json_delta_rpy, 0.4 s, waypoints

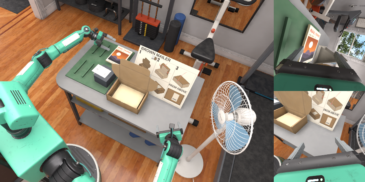R 617 -406 155, 66 51 -55, 72 -64 26, 110. L 861 331 107, 50 -75 -43, 25 -35 90, 109. Base. Camera 107 -532 1192, 45 33 -83, 68 -73 7

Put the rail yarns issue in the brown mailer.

{"right": {"position": {"x": 0.1, "y": 0.3, "z": -0.1}}, "left": {"position": {"x": 2.1, "y": -13.1, "z": -32.8}, "rotation": {"roll": -4.5, "pitch": -3.6, "yaw": 0.1}}}
